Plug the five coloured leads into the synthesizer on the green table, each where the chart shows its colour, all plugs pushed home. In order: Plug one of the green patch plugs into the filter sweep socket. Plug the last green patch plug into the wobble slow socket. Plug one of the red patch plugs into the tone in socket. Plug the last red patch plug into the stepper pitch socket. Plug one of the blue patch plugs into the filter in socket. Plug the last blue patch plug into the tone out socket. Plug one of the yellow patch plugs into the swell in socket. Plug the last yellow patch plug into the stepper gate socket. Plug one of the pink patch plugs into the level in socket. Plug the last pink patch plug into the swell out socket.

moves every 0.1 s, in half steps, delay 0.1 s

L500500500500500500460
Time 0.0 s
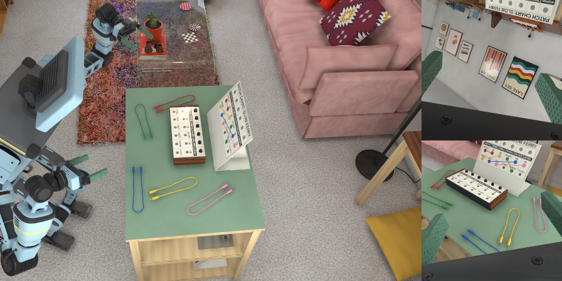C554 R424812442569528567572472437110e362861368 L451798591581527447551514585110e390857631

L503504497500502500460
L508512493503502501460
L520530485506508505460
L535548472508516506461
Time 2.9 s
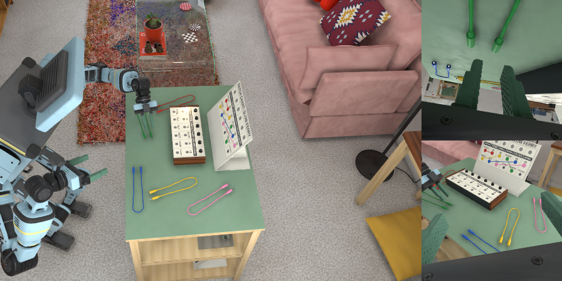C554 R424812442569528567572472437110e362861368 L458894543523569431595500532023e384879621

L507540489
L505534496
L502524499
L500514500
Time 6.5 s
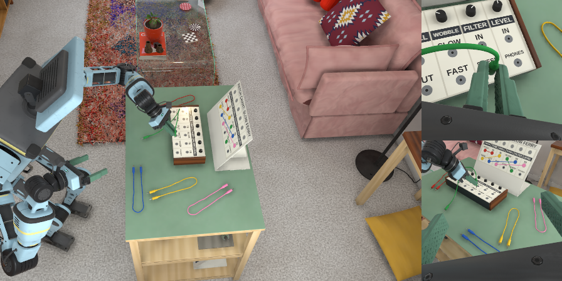C554 R424812441569528566572472437110e362860368 L489874525563573472462497407009e423862606

L500518500502502499500
L500512500
hold
hold
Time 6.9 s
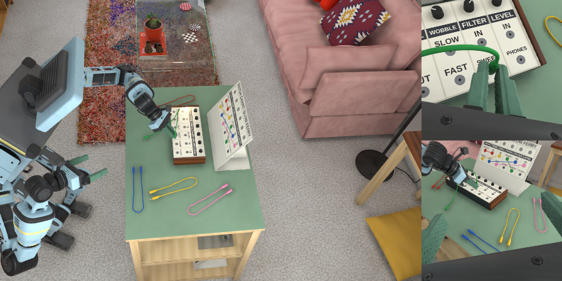C554 R424812442569528567572472437110e362861368 L489878525563573472461499408009e422863606

hold
L501502497
L505504494
L507508489
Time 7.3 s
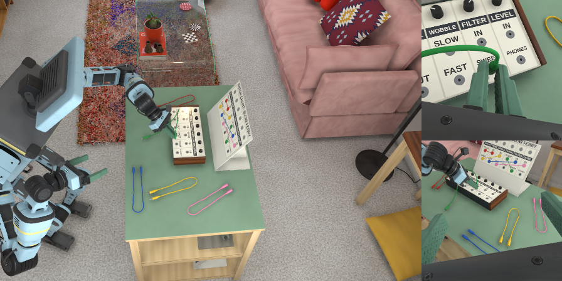C554 R424812442569528567572472437110e362861368 L489878525563573472461499408009e422863606

L508512487
L508514491
L505514496e498514492
L501514497
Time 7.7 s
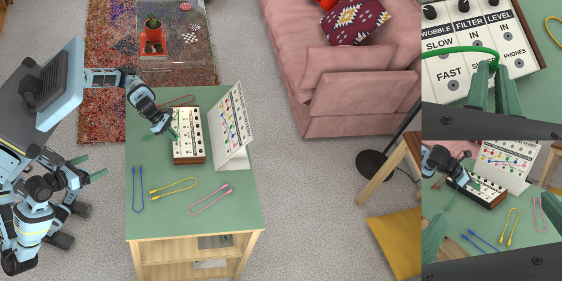C554 R424812442569528567572472437110e362861368 L491881523563573473461499408009e423865603

L500512500
L500512500
L500514500
L500510500
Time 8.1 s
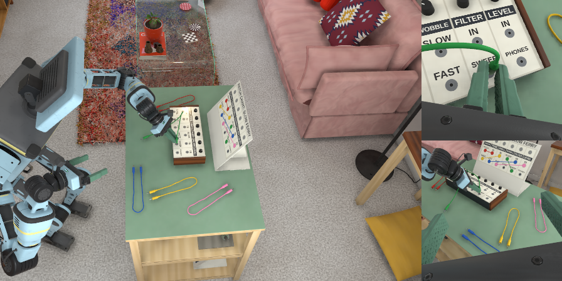C554 R424812442569528567572472437110e362861368 L491884522563572473461499408009e422867603

L497510499
hold
hold
hold
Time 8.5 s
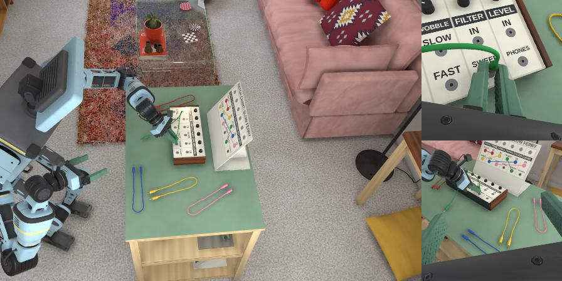C554 R424812442569528567572472437110e362861368 L491884522564572473461499408009e422867603

L499512498
L499520498
L499522498
L498524501
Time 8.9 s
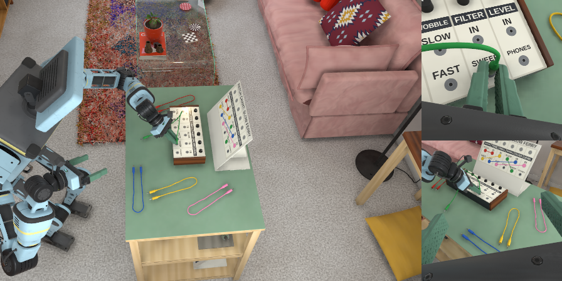C554 R424812442569528567572472437110e362861368 L491885522564571472461499408009e421868603

L498528501
L500530500
hold
L498522501
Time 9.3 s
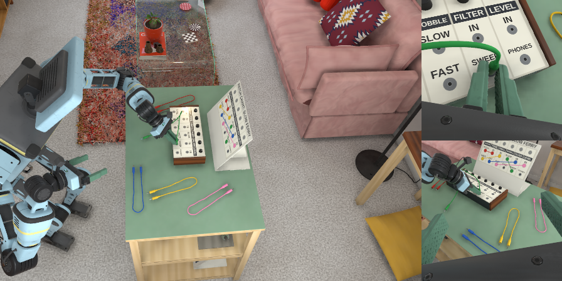C554 R424812442569528567572472437110e362861368 L491886522565571472461499408009e421868604

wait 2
L498512501
L498504501
hold
L498502501501500502512
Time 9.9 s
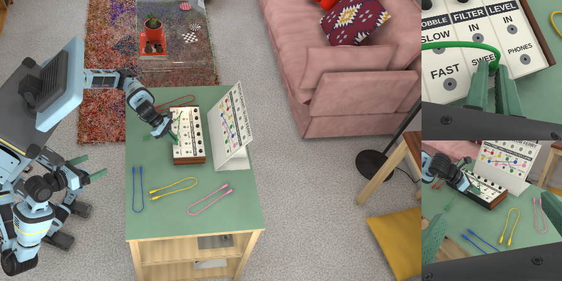C554 R424812441569528567572472437110e362861368 L491886522564572472461499408009e421868603

L498502501501500502500
hold
hold
hold
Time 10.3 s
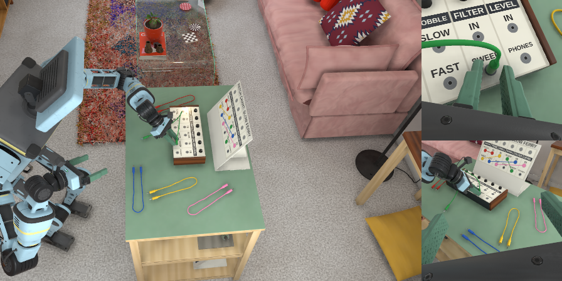C554 R424812442569528567572472437110e362861368 L491887522563572472461499408021e421868603

hold
L494492502
L489484504
L482474508
L476466510
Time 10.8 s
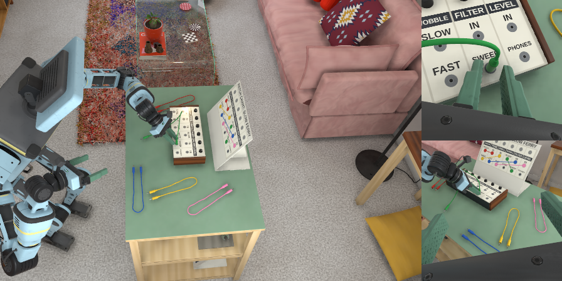C554 R424812442569528567572472437110e362861368 L489884523563573472461499408021e421866605

L476460512
L478454511
L477434520499500498500
L474412536499498496512
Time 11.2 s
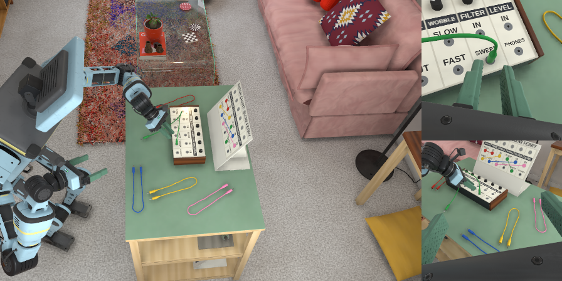C554 R424812442569528567572472437110e362861368 L485876525563572472461499408021e421863607

L468390556498498492500
L460376573497498490500
L456370581496498489500e454426567
L455374577496500489500
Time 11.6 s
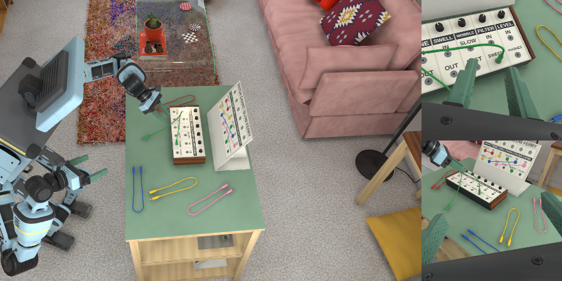C554 R424812442569528567572472437110e362861368 L477850539568567472462500407033e415846621

L462402566497500490500
L469428556498498492500
L475442552496498495500
L480458542498500494500e390384550
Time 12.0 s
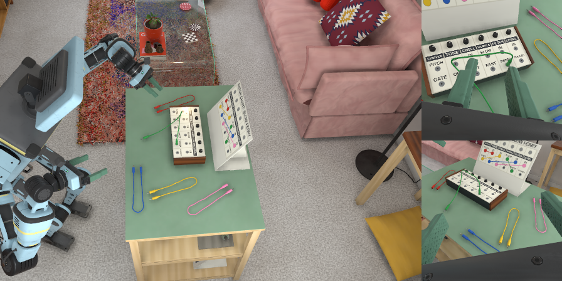C554 R424812442569528567572472437110e362861368 L470832552573562471463500407033e404835630

L482474531498500494500e388378531
L484484524499500496500e412412513
L492490515e451458505
hold
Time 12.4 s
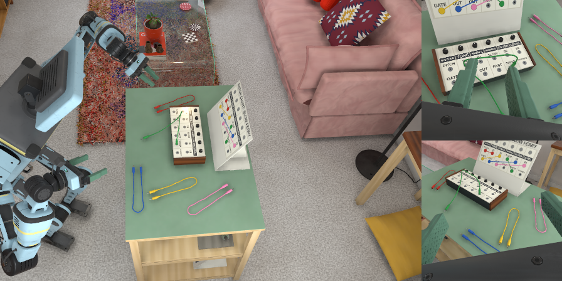C554 R424812442569528567572472437110e362861368 L466825559575559471464500407033e383812637

hold
hold
B501500501
B504503510
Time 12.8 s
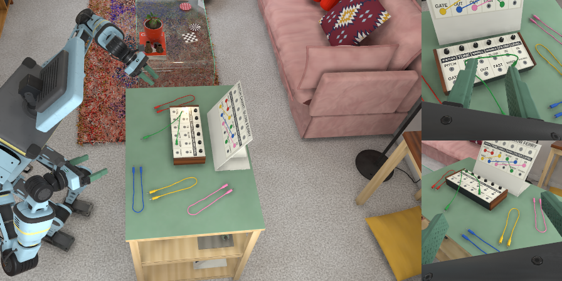C554 R424812442569528567572472437110e363861368 L465824560575559471463500407033e381811638

B510509525
B517515541
B523520554
B526524563
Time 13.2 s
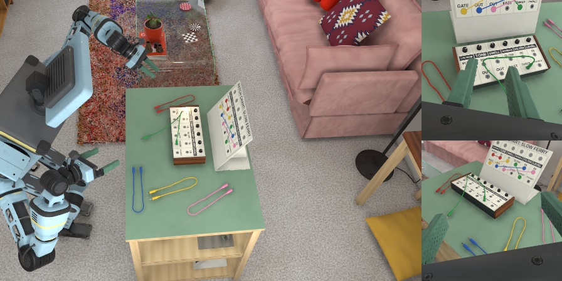C554 R436812453563528573577472443110e377861373 L466824575577559478472500404033e376811643

B528526568
B527526568
B526524564
B522520556
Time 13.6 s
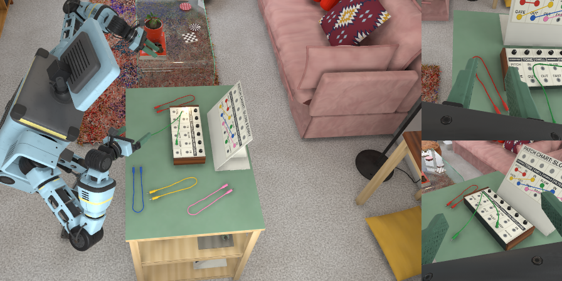C554 R460813489545528585588472463110e424861400 L462825614580559495494500400033e357811661

B518515544
B512510529
B505505512
hold
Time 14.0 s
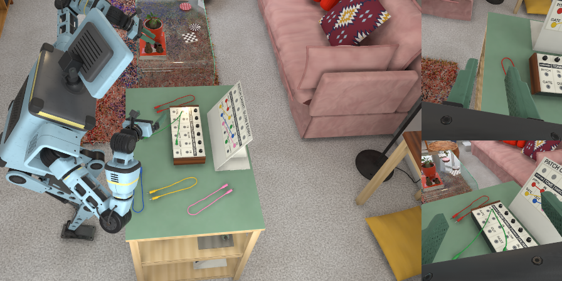C554 R468813505537528589591472471110e440861412 L458825630580559503504500400033e350811666

hold
hold
hold
hold
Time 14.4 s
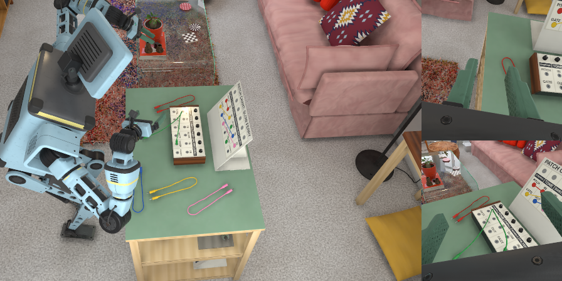C554 R467812504537528589591472471110e440861412 L458825629580559503504500400033e349811666

hold
hold
L500500494496502499500
L500500485487502500500
L499500465470506503500
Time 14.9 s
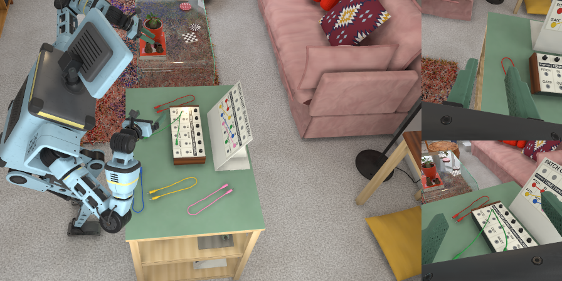C554 R468812504537528589591472471110e440861412 L458825628581559501503498400033e349811666

L500500441451512509500
L502500422436514518500
L503502411431514528500
L503506415439514534500e609598514
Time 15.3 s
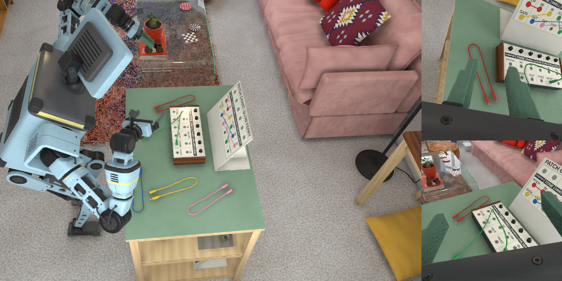C554 R467812504537528589591472471110e440861412 L457824617575561476498466406033e354816668

L501506424448512535500e605584500
L501512422454512542500e605562488
L500534414456514554500
L502558407461512563500
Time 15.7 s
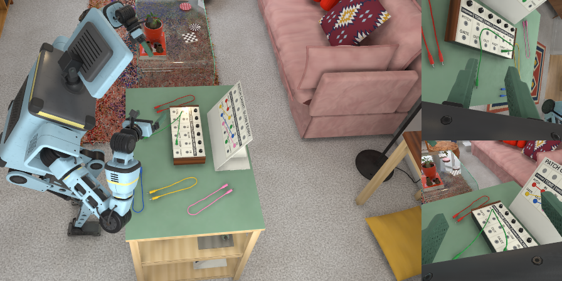C554 R467813504537528589591472471110e440861412 L457826599553563444506431428033e377835669

L503586403470512570500
L503604403479512574500
L501618403492512574500
L501624405503510575500
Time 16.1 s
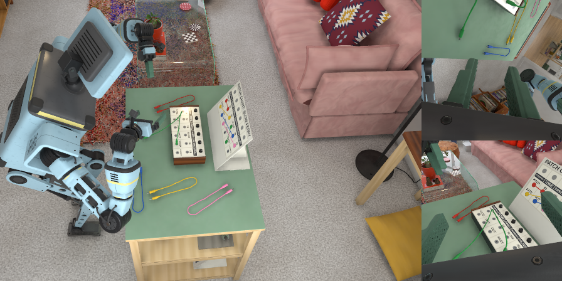C554 R467812504537528589591472471110e440860412 L458843578513565425538427443033e399848660

L501624405515510573500e592546420
L500622406524510568500e591536410
L500616408532508561500
L499602418535506552500
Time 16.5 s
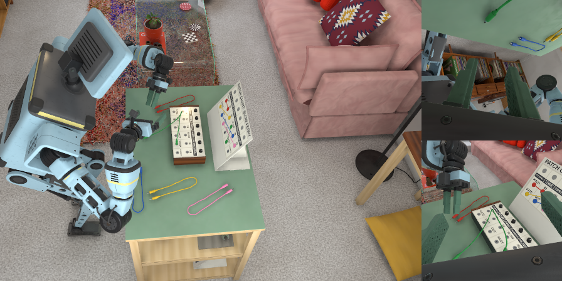C554 R468813504537528589591472471110e440861412 L458870557469567432565463434033e419859642

L500580439532506534500
L501554462521504521500
L501530483511500509500
L501514496
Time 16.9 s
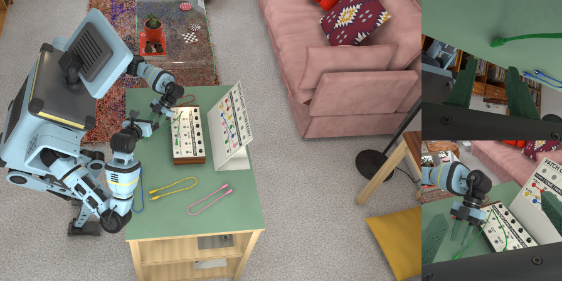C554 R468812504537528589591472471110e440861412 L457888543446568450567498426033e432863624

hold
hold
hold
L497504497500508500489
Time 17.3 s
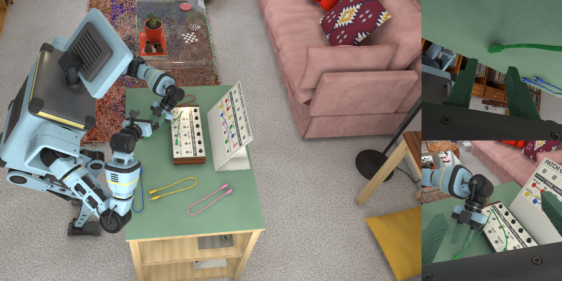C554 R467812504537528589591472471110e440861412 L457890542446569451568500426033e432863623

L493508492500516500500
L489514485500526500500
L486520481500532500500
L484524482500534500500e523490459
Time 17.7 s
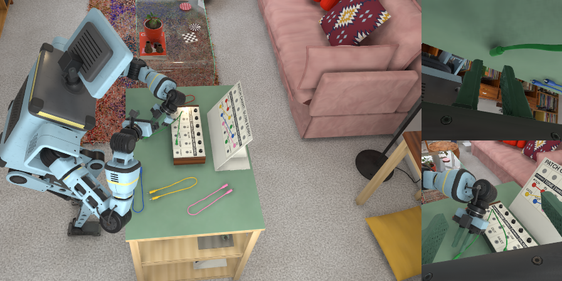C554 R468812504537528589591472471110e440861412 L455893539438568461553500415022e435864616

L484526484499532498500e523482466
L490526488499522498500e515490474
L496526495500512500500
L499522498
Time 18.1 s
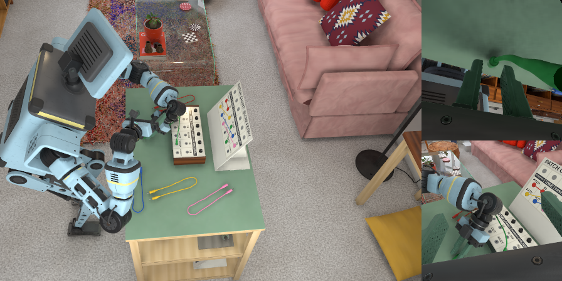C554 R467812504537528589591472471110e440861412 L453899537433569472538500407022e438862610

L500516500
L500510500
L500510500500500500477
hold
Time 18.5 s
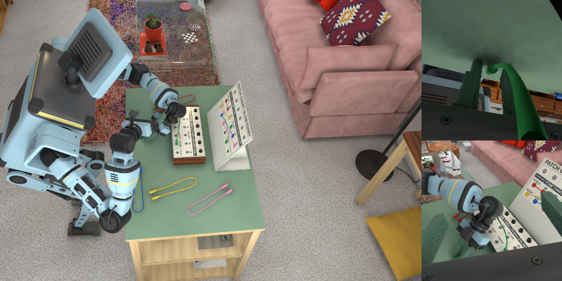C554 R467812504537528589591472471110e440861412 L453900537432568473537500407016e438862610

hold
hold
hold
hold
L499492496
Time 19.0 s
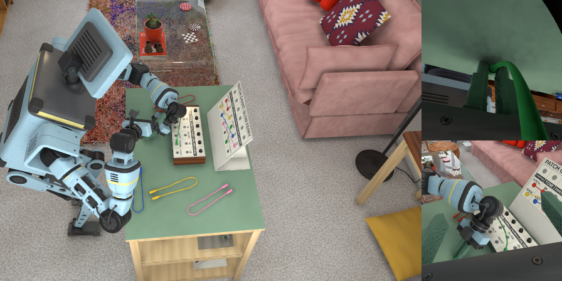C554 R467812504537528589591472471110e440861412 L453900537432568473537500407009e438862609

L501470496501498496500e507474510
L508434498499500492500e517446515
L519408500501500483500e523432512
L546402498506502458500
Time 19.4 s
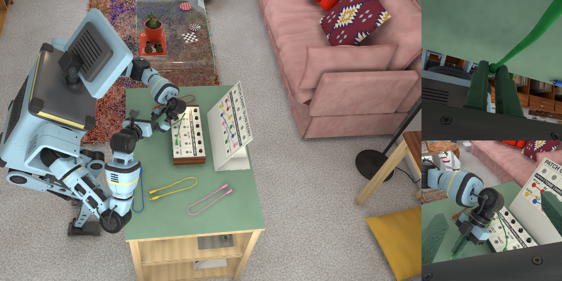C554 R468812504537528589591472471110e440861412 L454890537435571473537498407009e440856611

L572408496512506433500
L587438496516508419500
L591468496518508417500
L592488498520510416500
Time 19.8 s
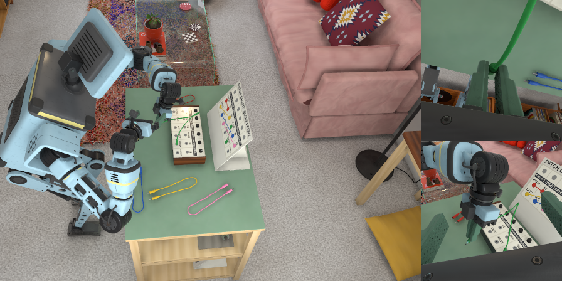C554 R467812504537528589591472471110e440861412 L470874536478596483530490405009e444838612

L592496498524510417500
L591500496528510418500
L587502498530508421500
L568512497522506438500
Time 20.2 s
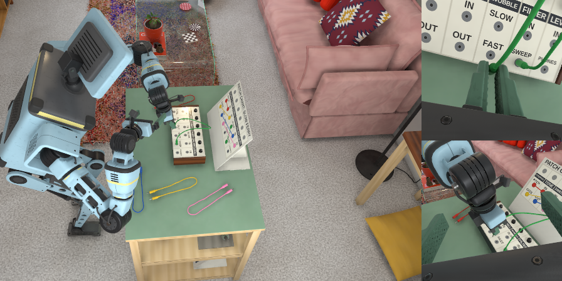C554 R467812504537528589591472471110e440861412 L492873535544590502515495401009e446828608

L544522499515504460500
L521526500509502481500
L506522500
L500514500
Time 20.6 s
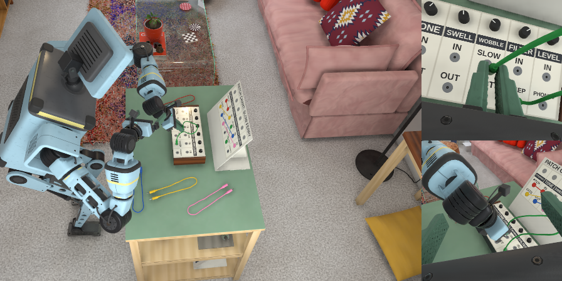C554 R468812504537528589591472471110e440861412 L498877535560580507513499401009e447829606

L498506501500500500500
hold
L501500502
hold
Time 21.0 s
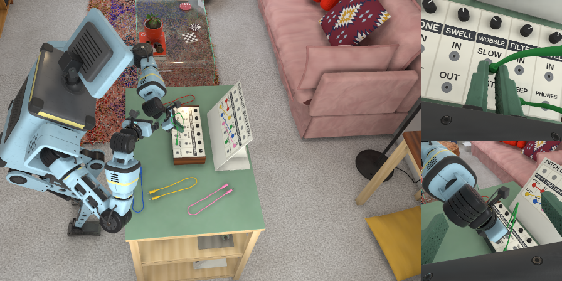C554 R467812504537528589591472471110e440861412 L498878535560580507513499401009e447830606

hold
hold
hold
hold
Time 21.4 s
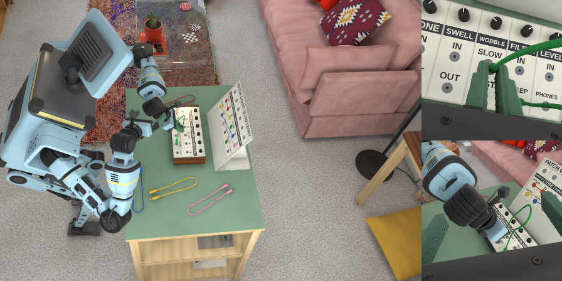C554 R467812504537528589591472471110e440861412 L498878535560580507513499401009e447830606

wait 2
L504502501
L509504501
L514508504
L516512505
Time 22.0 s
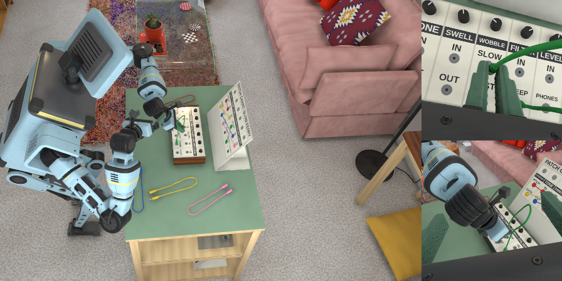C554 R467812504537528589591472471110e440861412 L499878535560580507513499401009e447830606

L512514505
L507514502
L503514501
L500514500
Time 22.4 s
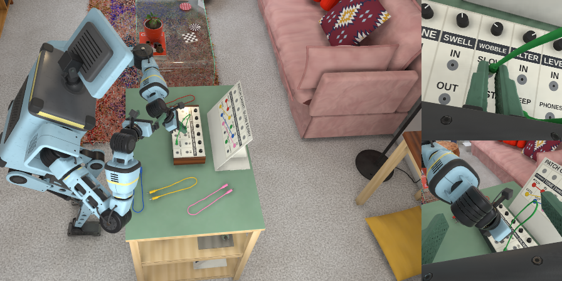C554 R467812504537528589591472471110e440861412 L502881536560580507513499401009e447832606

L500514500
L500512500
L500510500
L500510500
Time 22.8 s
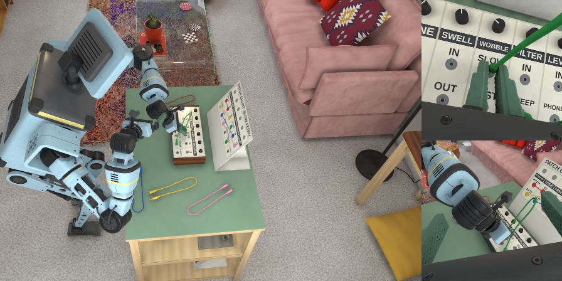C554 R467812504537528589591472471110e440861412 L501884536560580507513499401009e447833606

hold
hold
hold
hold
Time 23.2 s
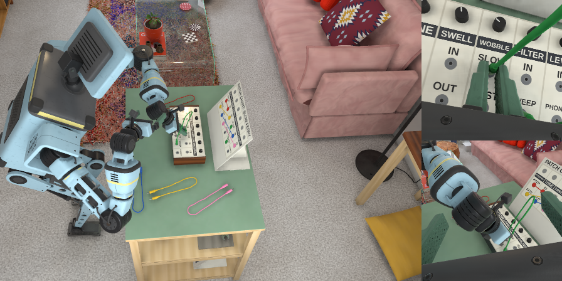C554 R467812504537528589591472471110e440861412 L501885536560580507513499401009e447833606

L500508500
L500514500
L500520500
L500524500
L502528499
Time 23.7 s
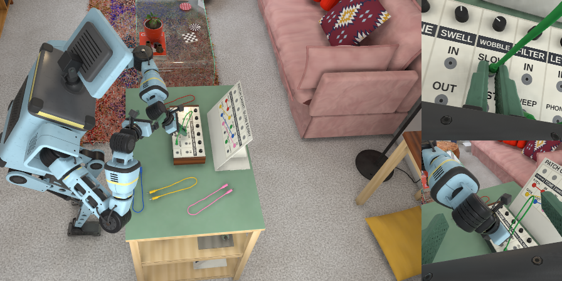C554 R467812504537528589591472471110e440861412 L501885536561579507513499401009e447834606

L502526499
L500524500
hold
hold
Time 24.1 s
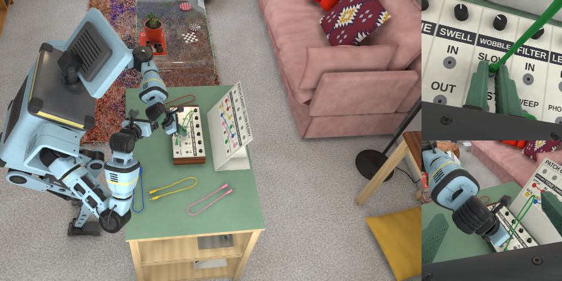C554 R467812504537528589591471471110e440861412 L501886536562578508513499401009e447834606

L500514500
L500506500
L500504500
L500504500499500503512
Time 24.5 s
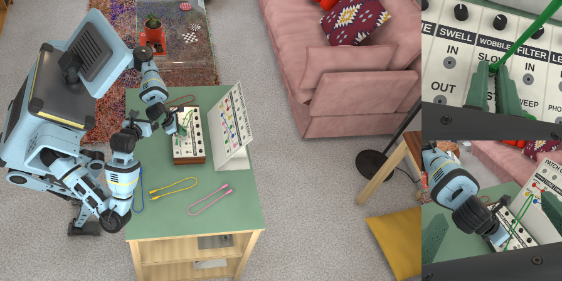C554 R468812504537528589591472471110e440861412 L502886536561579507513499401009e447834606

hold
L500502500
hold
hold
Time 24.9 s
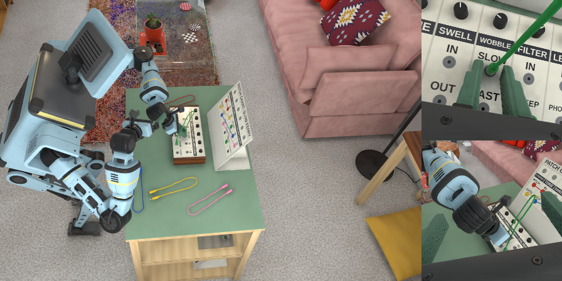C554 R468812504537528589591472471110e440861412 L501887536560580507513499401021e447834606

hold
L496492499
L489482499
L482472497
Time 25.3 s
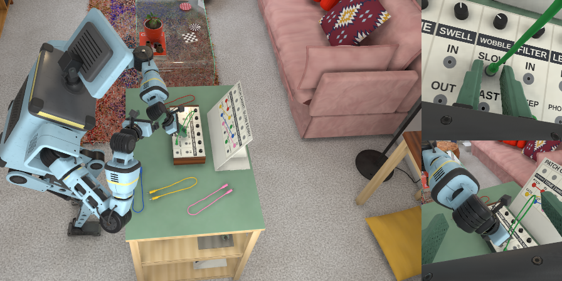C554 R468812504537528589591472471110e440861412 L501886536560580507513499401021e446834606

L478464496
L476456497
L480446498
L487424498
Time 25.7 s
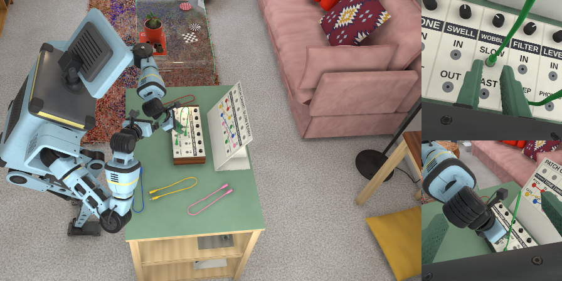C554 R467812504537528589591472471110e440861412 L497878535560580507513499401021e446830607

L491400499500500500512
L496386499
L497384503496500501500
L490392514481500500500
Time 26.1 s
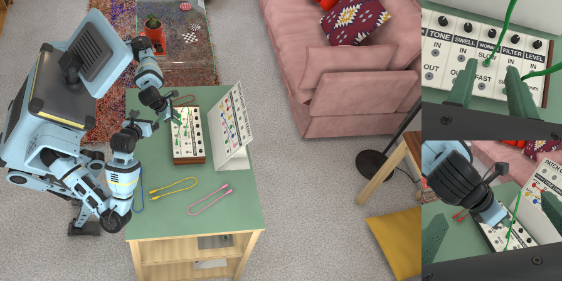C554 R467812504537528589591472471110e440861412 L495858535560579507513499401033e446819607

L482408531464500499500
L473442548447500506500
L466474557433500515500
L463496562431498528500
